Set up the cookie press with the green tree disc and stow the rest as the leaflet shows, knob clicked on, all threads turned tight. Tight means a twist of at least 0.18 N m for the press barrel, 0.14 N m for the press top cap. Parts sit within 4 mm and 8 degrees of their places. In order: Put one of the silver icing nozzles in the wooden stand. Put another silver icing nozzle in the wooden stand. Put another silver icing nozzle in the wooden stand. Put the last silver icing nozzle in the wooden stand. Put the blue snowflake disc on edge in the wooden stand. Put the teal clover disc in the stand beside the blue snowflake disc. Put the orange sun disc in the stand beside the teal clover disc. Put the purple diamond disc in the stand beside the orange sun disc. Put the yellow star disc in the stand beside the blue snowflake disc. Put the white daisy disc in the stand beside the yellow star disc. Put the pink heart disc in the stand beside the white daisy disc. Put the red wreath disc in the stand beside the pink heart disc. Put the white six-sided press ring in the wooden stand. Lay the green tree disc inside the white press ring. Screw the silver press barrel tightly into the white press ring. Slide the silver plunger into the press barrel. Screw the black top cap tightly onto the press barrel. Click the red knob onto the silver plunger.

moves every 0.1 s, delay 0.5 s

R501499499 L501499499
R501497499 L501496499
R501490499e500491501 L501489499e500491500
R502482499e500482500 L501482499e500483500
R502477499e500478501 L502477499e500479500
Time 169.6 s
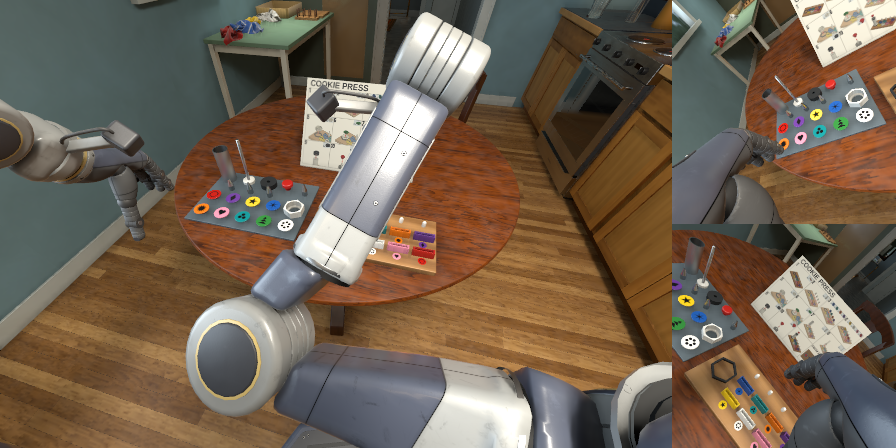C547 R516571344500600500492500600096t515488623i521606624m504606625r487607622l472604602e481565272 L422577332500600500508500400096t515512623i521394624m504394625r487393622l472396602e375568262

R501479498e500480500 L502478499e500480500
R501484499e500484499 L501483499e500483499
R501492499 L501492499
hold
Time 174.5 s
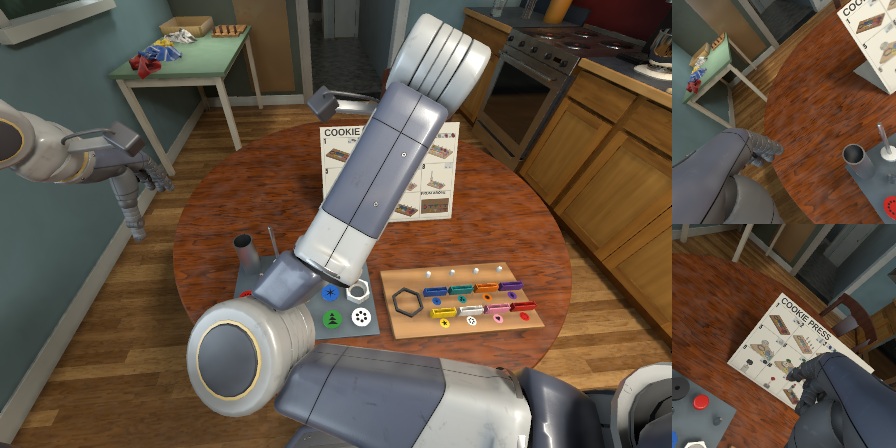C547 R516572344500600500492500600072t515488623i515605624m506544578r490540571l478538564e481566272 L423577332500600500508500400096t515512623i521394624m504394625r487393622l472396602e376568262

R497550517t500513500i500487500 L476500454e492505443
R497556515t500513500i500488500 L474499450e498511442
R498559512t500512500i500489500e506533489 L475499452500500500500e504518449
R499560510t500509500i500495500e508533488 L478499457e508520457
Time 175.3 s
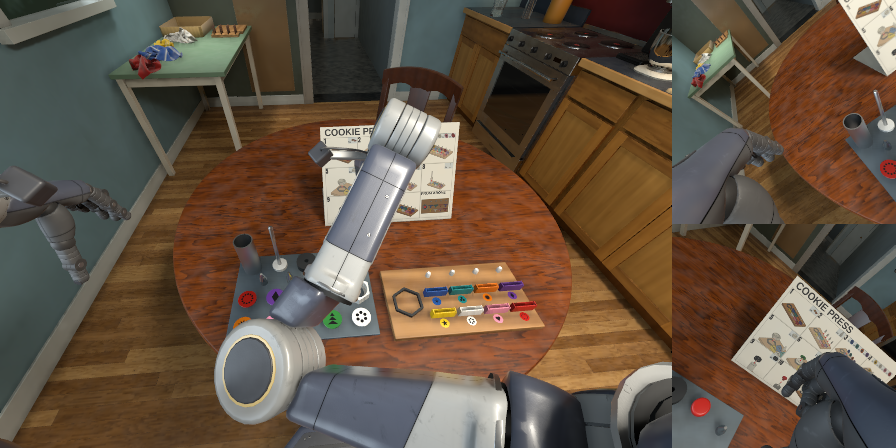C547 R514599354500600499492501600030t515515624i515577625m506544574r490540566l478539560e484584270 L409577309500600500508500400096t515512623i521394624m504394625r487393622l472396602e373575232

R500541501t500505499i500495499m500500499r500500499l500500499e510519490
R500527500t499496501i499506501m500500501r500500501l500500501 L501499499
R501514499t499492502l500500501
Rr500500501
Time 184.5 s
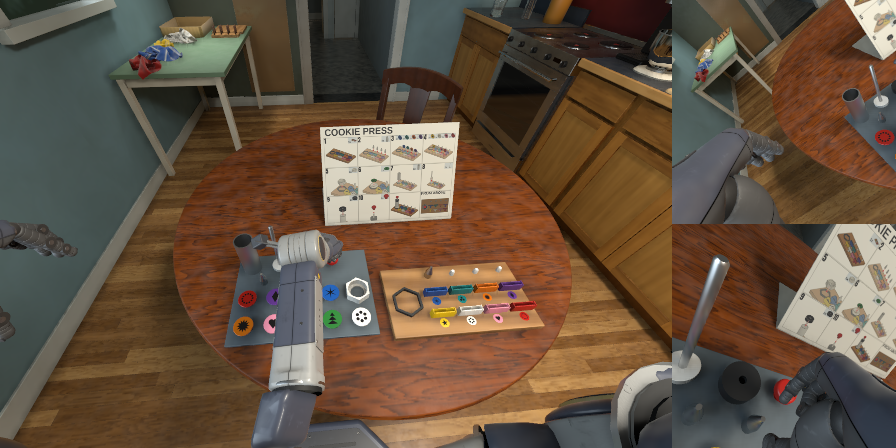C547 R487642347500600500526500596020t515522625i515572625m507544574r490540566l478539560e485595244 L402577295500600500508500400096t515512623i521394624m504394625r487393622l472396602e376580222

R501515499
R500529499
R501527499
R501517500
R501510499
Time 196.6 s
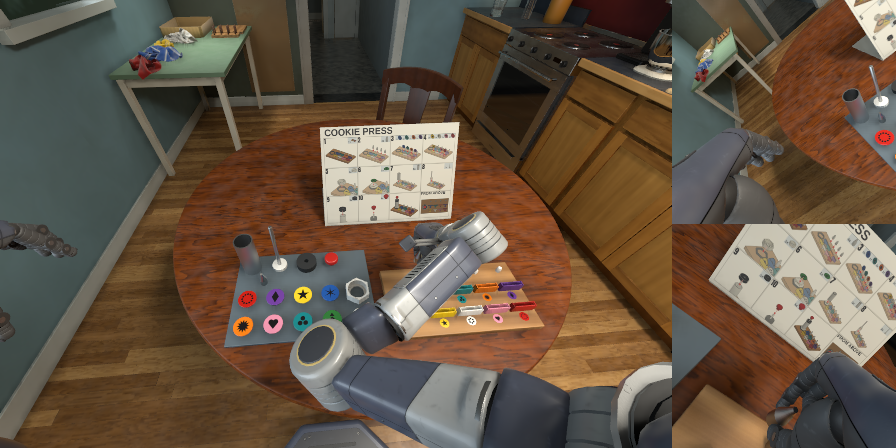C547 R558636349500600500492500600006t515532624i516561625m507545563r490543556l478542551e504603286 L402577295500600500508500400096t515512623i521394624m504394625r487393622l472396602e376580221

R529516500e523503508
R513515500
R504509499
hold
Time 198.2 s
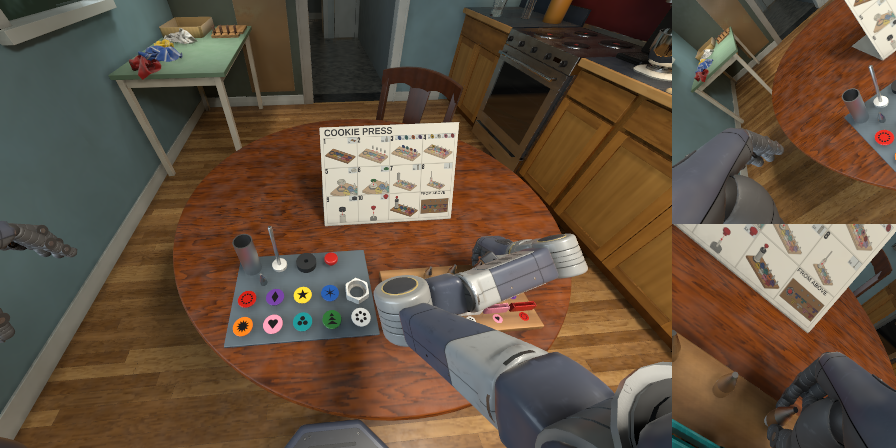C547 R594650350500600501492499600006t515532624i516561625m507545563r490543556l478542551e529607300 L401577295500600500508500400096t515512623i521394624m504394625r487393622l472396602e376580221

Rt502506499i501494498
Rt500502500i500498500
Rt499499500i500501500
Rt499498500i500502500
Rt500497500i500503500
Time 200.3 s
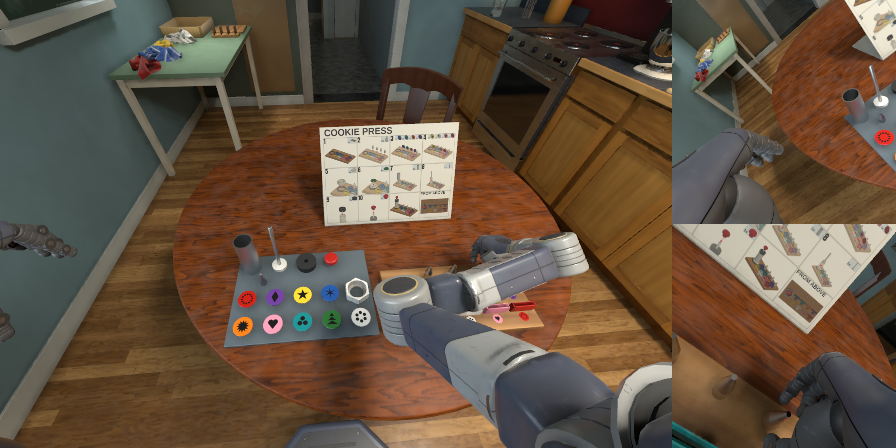C547 R594645350500600501492499600020t514523624i515572626m507543573r490541565l478539559e529604303 L401577295500600500508500400096t515512623i521394624m504394625r487393622l472396602e375580221

R452466497499502502500e466488491
R445476497499502502500e459494482
R441483497500502502500e458498475
R441486496500502503500e458501470
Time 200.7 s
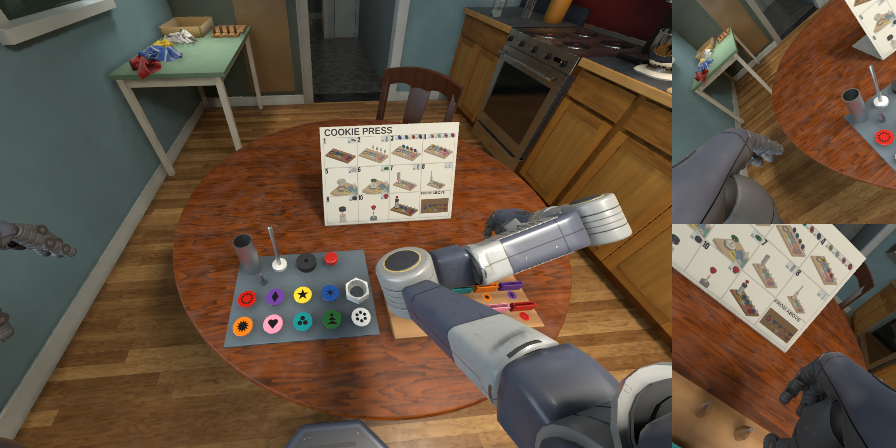C547 R593619350500600502493498600020t514523624i515571626m507544574r490541566l478539560e528593310 L401577295500600500508500400096t515512623i521394624m504394625r487393622l472396602e375580221

R441490496499502503500e461502466
R441492497499502502500e464503462
R440494497500502502500e469504459
R440495496500502503500e474505459
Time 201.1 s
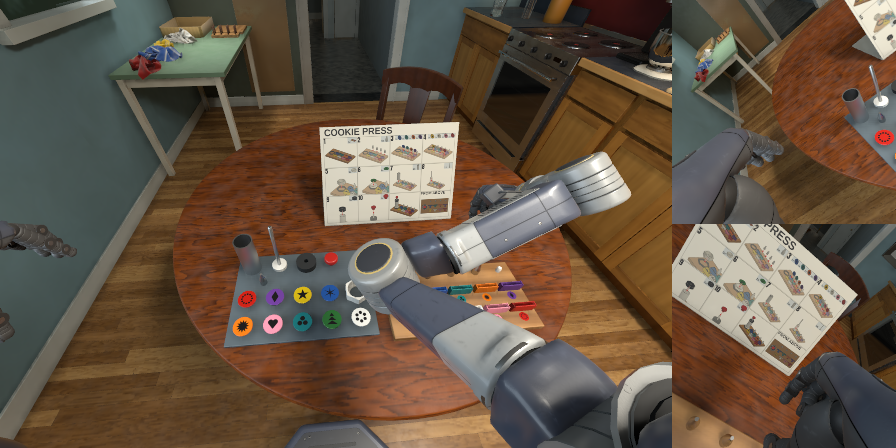C547 R571606349497600501495499600020t514523624i515571626m507544574r490541566l478539560e511590302 L402577295500600500508500400096t515512623i521394624m504394625r487393622l472396602e376580221

R440497496500502503500e478505459
R440498496500502502500e483505460
R440500496500502502500e487504462
R440501496500502503500
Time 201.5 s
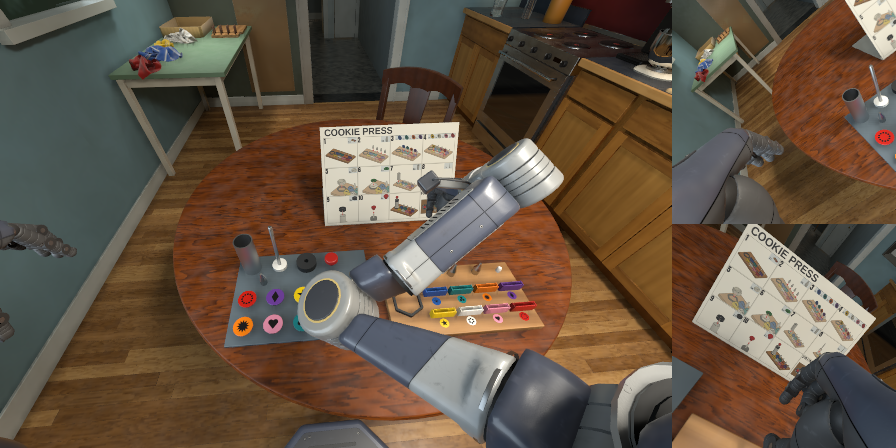C547 R544602348494600501499499600020t514523624i515571626m507544574r490541566l478539560e496592286 L402577295500600500508500400096t515512623i521394624m504394625r487393622l472396602e376580221

R440503496500502503500
R440504497500502502500
R440505497500502503500e496499477
R440507496500502503500e496497480
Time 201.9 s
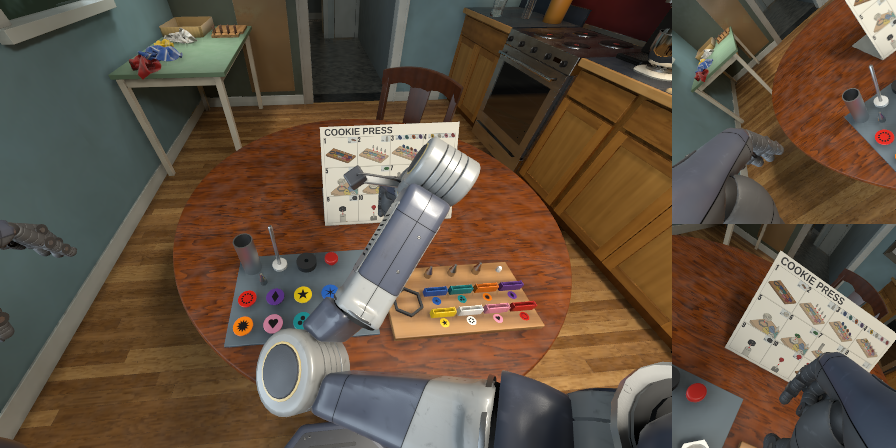C547 R517600347491600501502499600020t514523624i515571626m507544574r490541566l478539560e488594268 L402577295500600500508500400096t515512623i521394624m504394625r487393622l472396602e376580222

R441510496500502503500e497499485
R442514496500502502500e499501490
R444520497500502502500e500502492
R451529497501502503500e503505494
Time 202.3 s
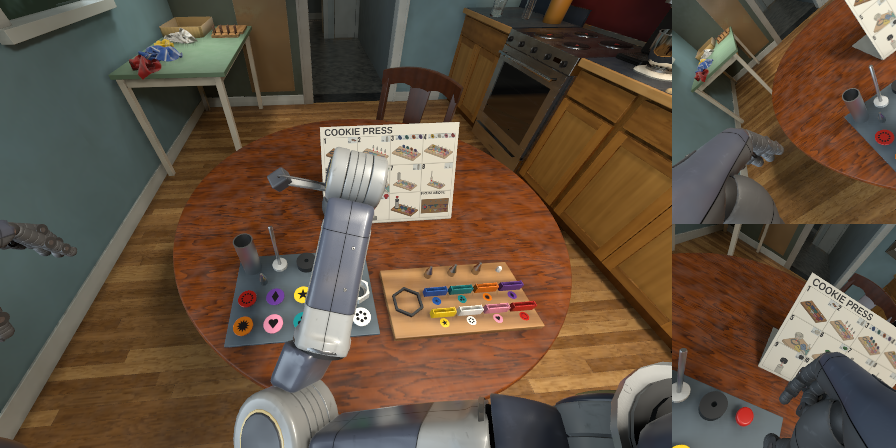C547 R490602346488599501505500600020t514523624i515571626m507544574r490541566l478539560e485595256 L402577295500600500508500400096t515512623i521394624m504394625r487393622l472396602e376580222

R469543497e508515494
R488554498e514523494
R499556499e516525495
R502549500
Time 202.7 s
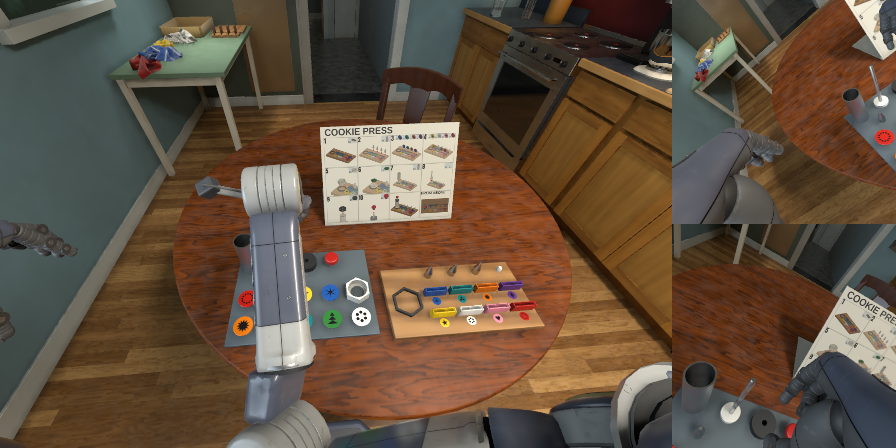C547 R464607345485599501508500600020t514523624i515571626m507544574r490541566l478539560e485595251 L402577295500600500508500400096t515512623i521394624m504394625r487393622l472396602e376580222

R502536499
R501522499
R501510499
hold
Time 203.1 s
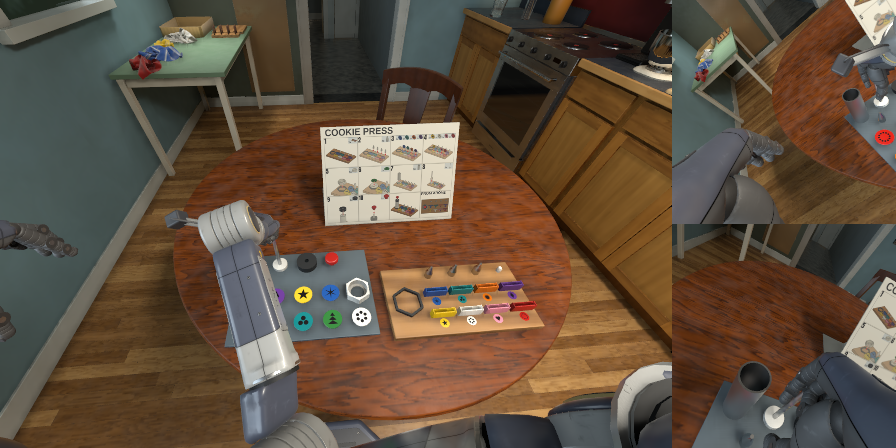C547 R452628344483599502509500600020t514523624i515571626m507544574r490541566l478539560e490603249 L402577295500600500508500400096t515512623i521394624m504394625r487393622l472396602e376580222

hold
hold
R501514499
R501528499
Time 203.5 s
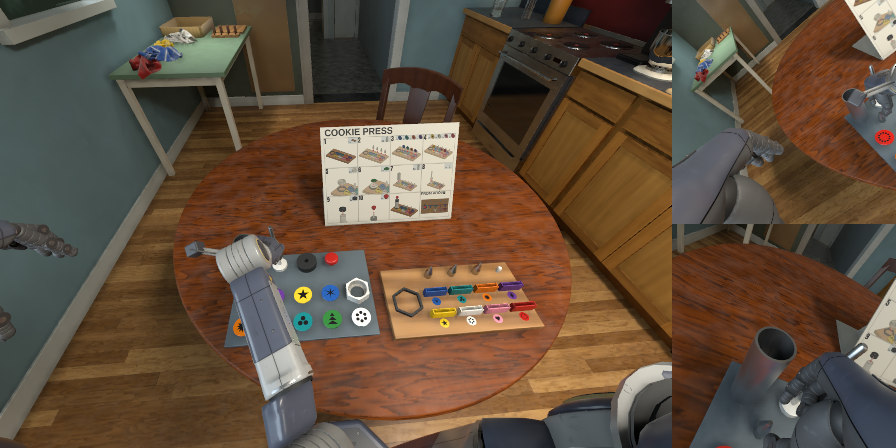C547 R452642344483598502509500600020t514523624i515571626m507544574r490541566l478539560e493608248 L402577295500600500508500400096t515512623i521394624m504394625r487393622l472396602e376580222

R501527500
R501517500
R501509499
R501505499
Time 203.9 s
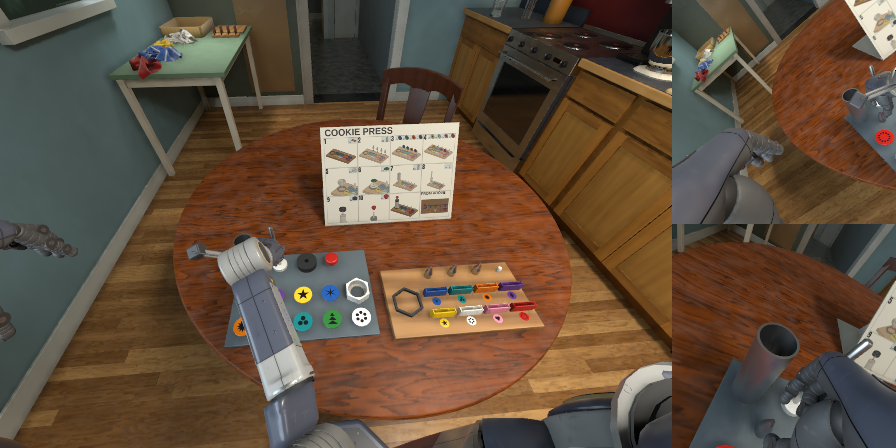C547 R452644344483598502509500600020t514523624i515571626m507544574r490541566l478539560e494609248 L402577295500600500508500400096t515512623i521394624m504394625r487393622l472396602e376580222

hold
hold
hold
R501499499t501509500i501490500
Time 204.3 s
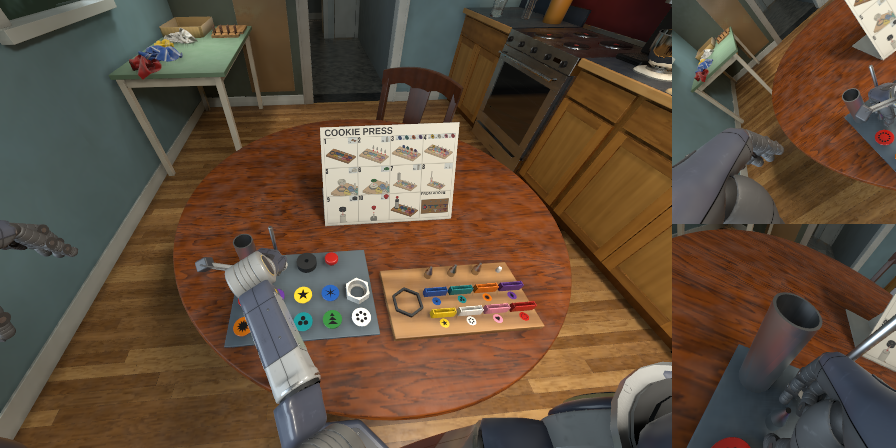C547 R452653344483598502509500600020t514523624i515571626m507544574r490541566l478539560e497612248 L402577295500600500508500400096t515512623i521394624m504394625r487393622l472396602e376580222

Rt501512500i501487500
Rt500512500i501488500
Rt500504499i500495498
Rt500507498i501492497m500500497r500500497l501500498
Rt501508497i501492497
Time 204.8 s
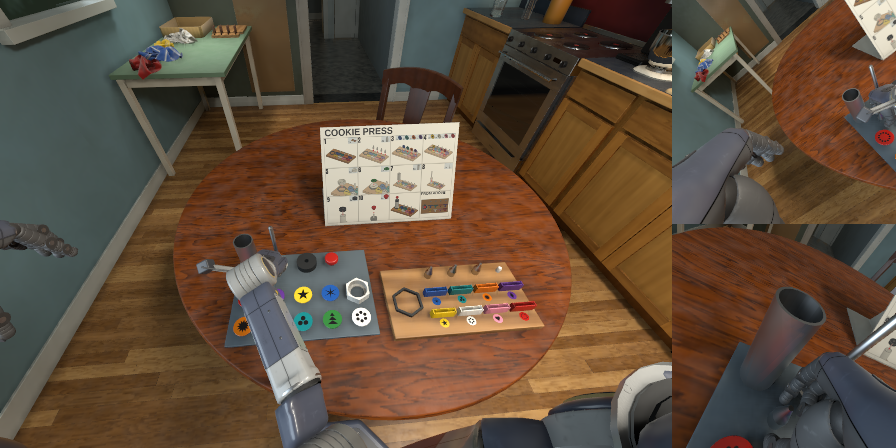C547 R452654344483598502509500600019t514523624i515571626m507544574r490541566l478539560e497612248 L402577295500600500508500400096t515512623i521394624m504394625r487393622l472396602e376580222

R501493499t501509497i501491497m500500497r500500497l501500497
R501482499m500500497r500500497e492492499
R501467499m500500497l500500498
R501452499i501492498m500500497r500500497l500500498
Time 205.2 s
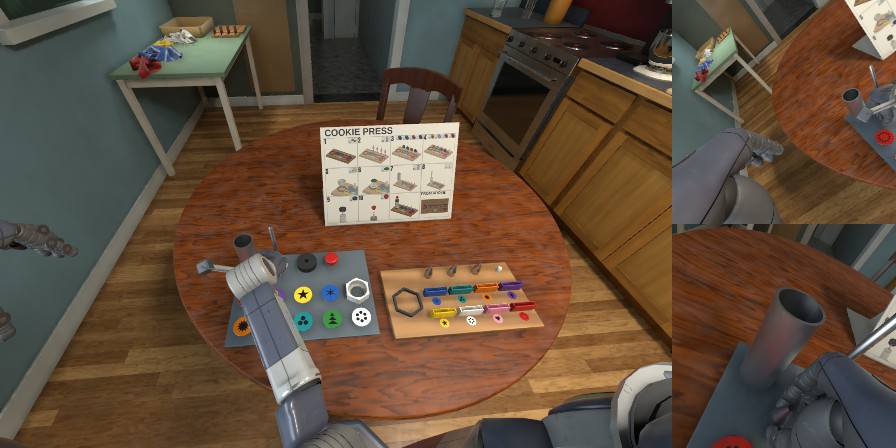C547 R452654344483598502509500600006t515531625i515561626m507544574r490541566l478539560e497612249 L402577295500600500508500400096t515512623i521394624m504394625r487393622l472396602e376580222

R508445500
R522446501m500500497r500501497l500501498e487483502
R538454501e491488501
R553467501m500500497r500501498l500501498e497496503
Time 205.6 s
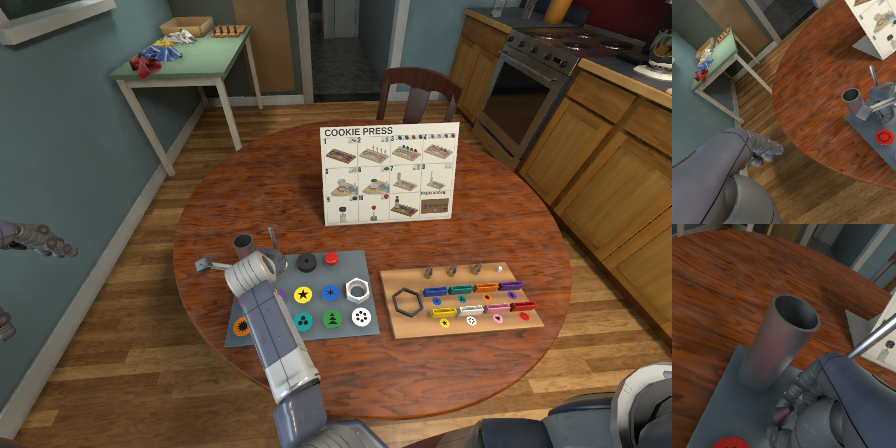C547 R452649344483598502509500600005t515532624i516560625m507544570r490541562l479540556e495610248 L402577295500600500508500400096t515512623i521394624m504394625r487393622l472396602e376580222

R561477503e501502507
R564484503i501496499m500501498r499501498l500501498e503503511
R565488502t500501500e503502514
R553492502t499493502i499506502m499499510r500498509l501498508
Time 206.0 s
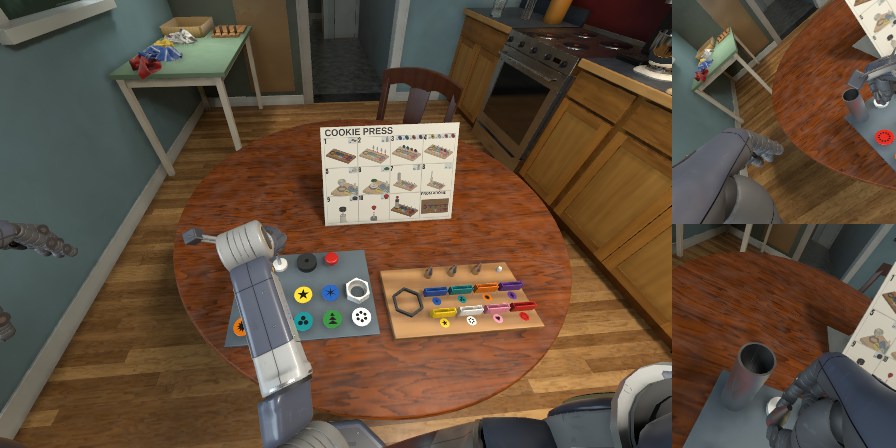C547 R458626345482598502509499600005t515532624i515561625m507544566r490541559l479540554e490603248 L402577295500600500508500400096t515512623i521394624m504394625r487393622l472396602e376580222

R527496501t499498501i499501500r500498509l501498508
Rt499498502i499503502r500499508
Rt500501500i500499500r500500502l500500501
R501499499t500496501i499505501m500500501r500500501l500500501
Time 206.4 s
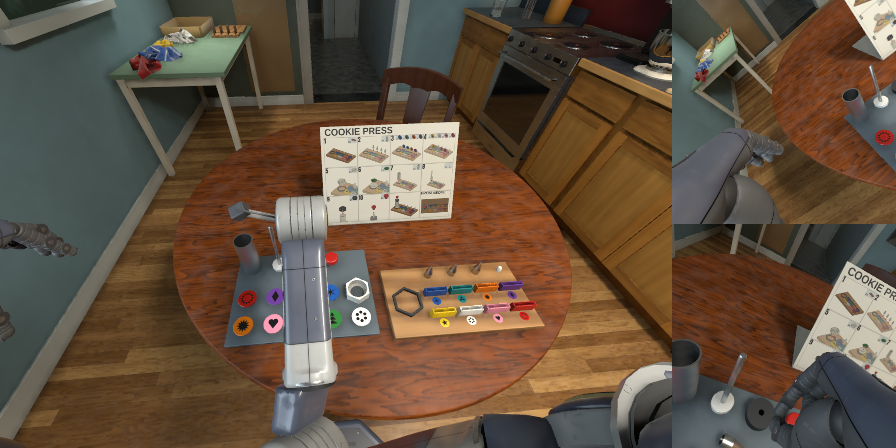C547 R484616346482598502509499600000t516539622i517553623m507545564r490542556l478541552e491604252 L402577295500600500508500400096t515512623i521394624m504394625r487393622l472396602e376580222

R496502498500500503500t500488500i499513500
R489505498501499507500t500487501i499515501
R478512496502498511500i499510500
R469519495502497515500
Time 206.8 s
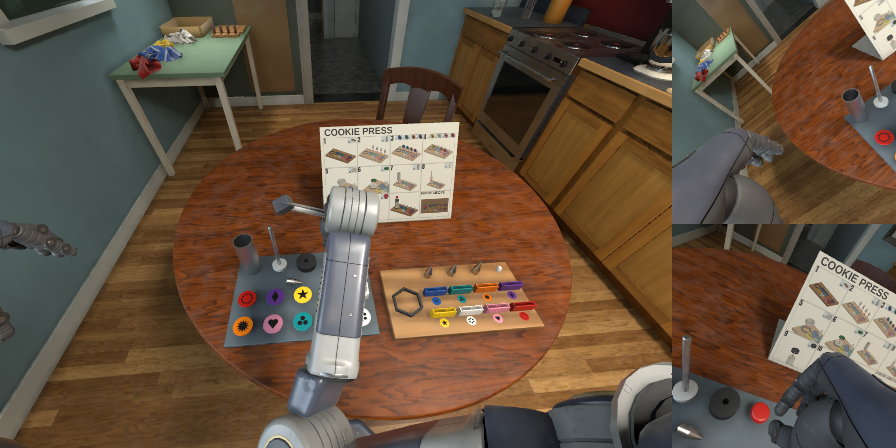C547 R495615346483598502509500600000t515536624i516556625m506543574r490540566l479539559e491605254 L402577295500600500508500400096t515512623i521394624m504394625r487393622l472396602e376580222

R466529494502497517500
R467536495502497517500i500501500e515516478
R473540496501497514500e516516481
R482541497501498510500e518517486
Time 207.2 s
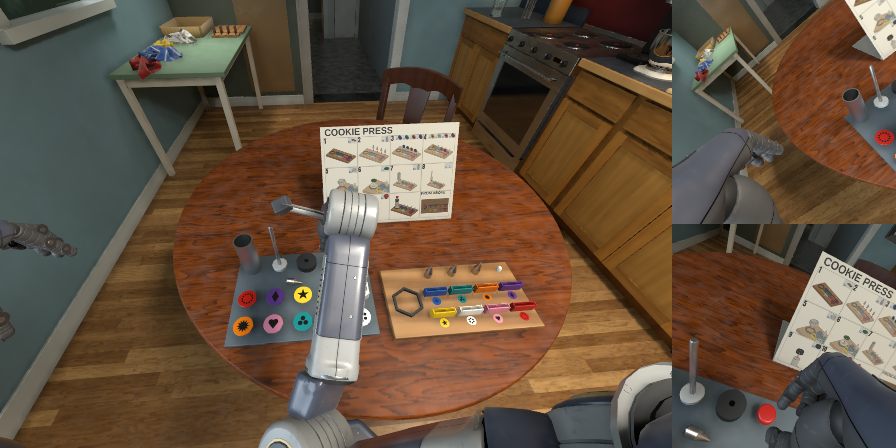C547 R491617346476597503508499600016t515525624i515569626m506543574r490540566l479539560e492606251 L402577295500600500508500400096t515512623i521394624m504394625r487393622l472396602e376580222

R491535498
R497524498500500502500
R499512499
hold
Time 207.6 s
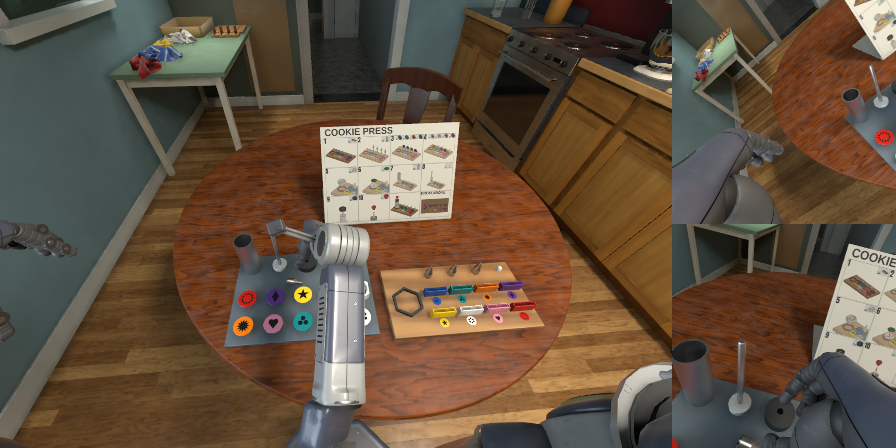C547 R475630344453588503504498600020t515523625i515571625m506543574r490540566l479539560e498613243 L402577295500600500508500400096t515512623i521394624m504394625r487393622l472396602e376580222

R501500499
hold
R501500499
R501509499
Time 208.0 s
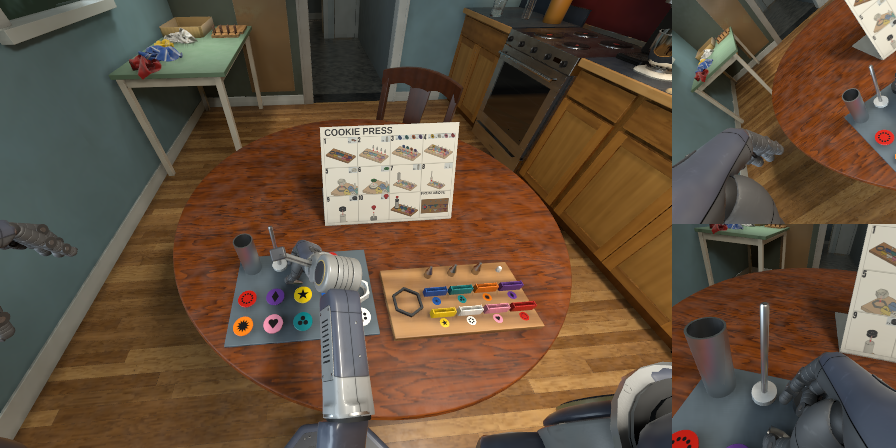C547 R471643344447585503503498600020t515523625i515571625m506543574r490540566l479539560e503618240 L402577295500600500508500400096t515512623i521394624m504394625r487393622l472396602e376580222

R502521499500500501500
R502523499
R501517499
R501511499
R501507499
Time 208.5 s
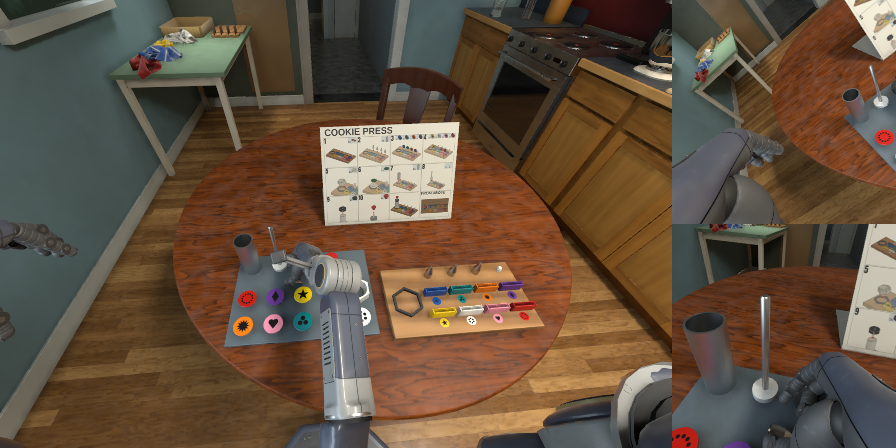C547 R470645344447585503503498600020t515523625i515571625m506543574r490540566l479539560e504618240 L402577295500600500508500400096t515512623i521394624m504394625r487393622l472396602e376580222

hold
hold
R500500499
hold
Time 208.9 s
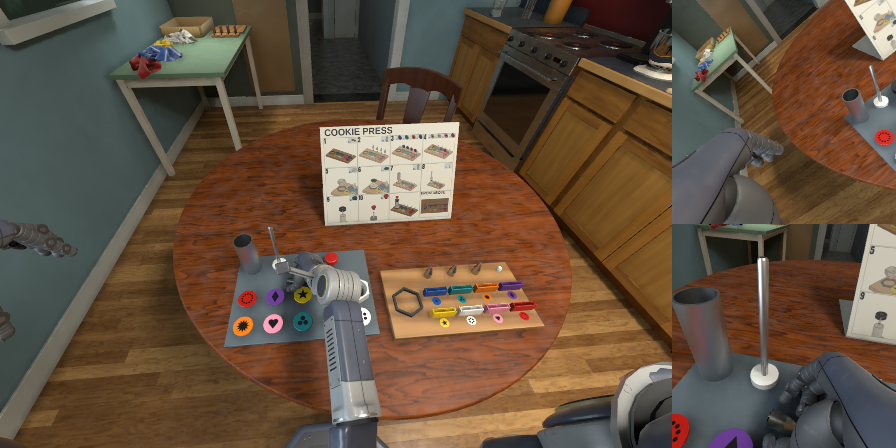C547 R471653344447585503503498600020t515523625i515571625m506543574r490540566l479539560e507621239 L402577295500600500508500400096t515512623i521394624m504394625r487393622l472396602e376580222

Rt499503500i500498500
Rt499511500i500490500
Rt500513500i501488500
Rt499504499i500494499
Rt500507498i501494498m500500499r500500499l500500499
Rt500508498i501493498m500500497r500500497l500500497
Rt499505499i500497500
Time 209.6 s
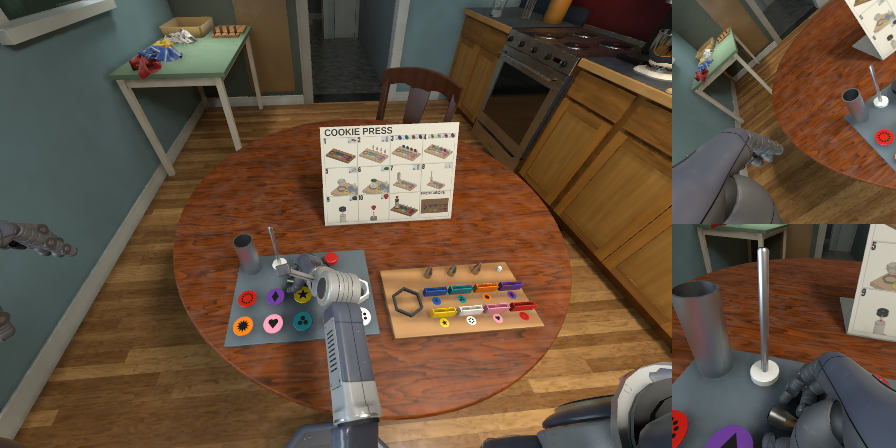C547 R471654344447585503503498600018t516524625i515570626m506543574r490540566l479539560e508621239 L402577295500600500508500400096t515512623i521394624m504394625r487393622l472396602e376580222

R501492499i500497499m500500497r500500497l501500497
R502481499i500496499m500500497r500501497
R511471500501500499500t500504499m500500497l500501498e490493503
R525467501500500497500t501504499
